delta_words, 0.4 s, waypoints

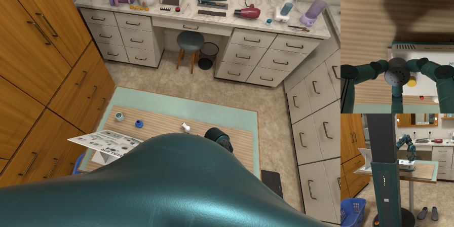R 211 729 108, 0 100 -1, -75 1 66, 33, tips 0 -25 152, 21 12 152, -21 12 151. Base. Head 9 63. Camera 894, 0 89 46, 100 0 0

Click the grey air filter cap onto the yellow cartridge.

R left 20 down 3 away 58 ccw 18 tipleft 1 close 14t500524488i471483481m529483482 B500500500
